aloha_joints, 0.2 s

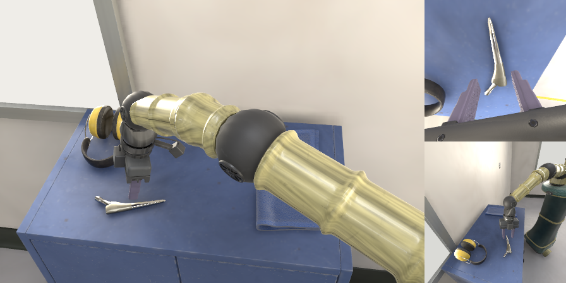R joints -17 75 -18 44 33 53 108, 760 177 79, 17 20 -97, -92 38 -8, 46. Torso joints 827. Camera 110 374 811, 61 -39 -69, -58 -81 -5
[-0.300, 1.303, -0.310, 0.775, 0.577, 0.930, 1.877, 0.42, 0.827]

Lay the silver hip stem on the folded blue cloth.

[-0.311, 1.356, -0.329, 0.676, 0.585, 0.978, 1.998, 0.42, 0.827]
